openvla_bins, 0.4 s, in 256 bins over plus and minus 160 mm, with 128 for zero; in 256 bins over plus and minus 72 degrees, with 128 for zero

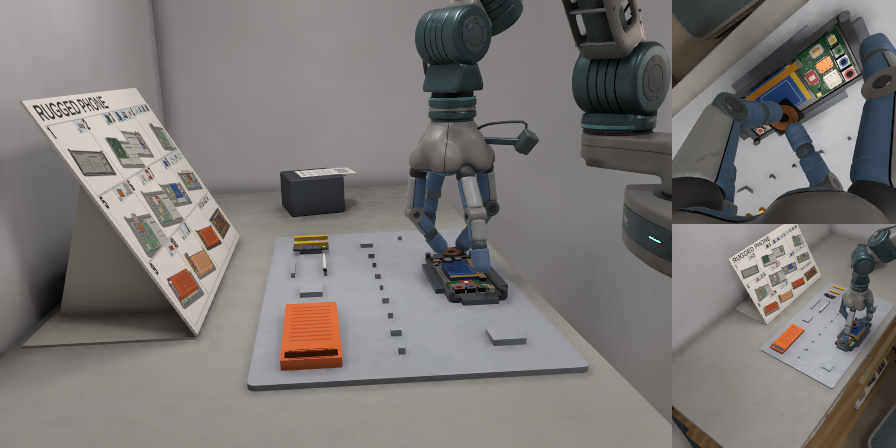R 154 21 843, 4 97 24, -98 8 -17, 12, tips 0 -15 157, 98 0 156, 0 15 157, -97 0 156. Camera 286, -4 -97 -24

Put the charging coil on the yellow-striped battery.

135 132 127 128 140 131 0 128 128 128 128 128 128 128 128 128 128 128 128
